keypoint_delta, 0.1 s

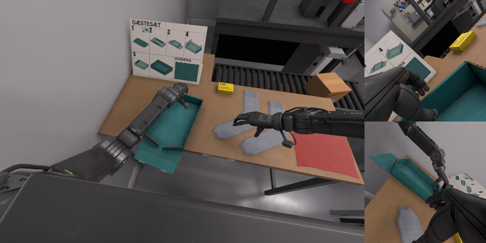R 264 557 296, -18 98 10, -86 -21 47, 81, tips 12 -11 103, 18 89 104, 3 90 105, -11 91 102, -23 88 86. L 8 610 525, 12 95 28, -37 31 -88, 34, tips 12 -15 104, 18 -63 105, 4 -62 105, -11 -63 102, -23 -65 92. Base. Head 8 59. Camera 1473, 0 86 52, 100 0 0

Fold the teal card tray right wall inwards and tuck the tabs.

R500500500t500501500i500500500m500500500r500500500l500500500 L500510500t500500500i500499500m500500500r500499500l499500500 B500500500
